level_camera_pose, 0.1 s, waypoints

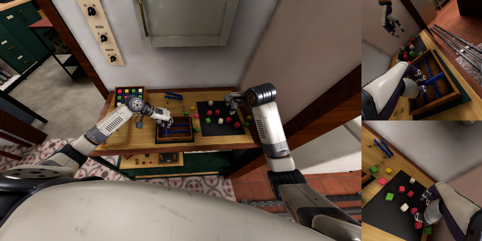R 258 490 424, 0 100 0, -4 0 100, 21, tips 15 21 124, 16 72 125, 6 44 75, -10 40 66, -21 39 59. L -83 579 377, 8 100 4, -99 8 -11, 0, tips 15 -40 124, 24 -53 125, 7 -54 125, -10 -43 56, -22 -41 51. Base. Camera 643, 0 81 58, 100 0 0
R565622356500600500496500600021t500500500i500500500m500500500r500500500l500500500 L479645344508600504401508489000t500500500i500500500m500500500r500500500l500500500 B500500500

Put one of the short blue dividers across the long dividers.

R565622356500600500496500600020i499500500l500500501 L479645345508600504401508489000t501491496i498504498m499504498r501501501l501501501 B500499500
